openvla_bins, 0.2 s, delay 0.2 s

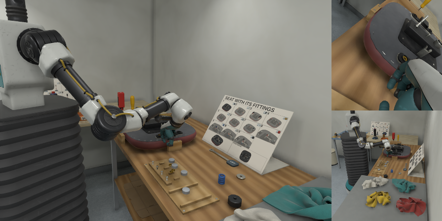R 5 164 1005, -2 97 26, -45 -24 86, 12, tips 17 28 106, 18 66 108, 6 43 74, -10 40 66, -21 39 59. Base. Camera 473, 2 -97 -26

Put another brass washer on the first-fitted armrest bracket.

138 141 98 128 128 128 34 128 128 128 128 128 128 128 128 128 128 128 128 128 128 128 128 128 128
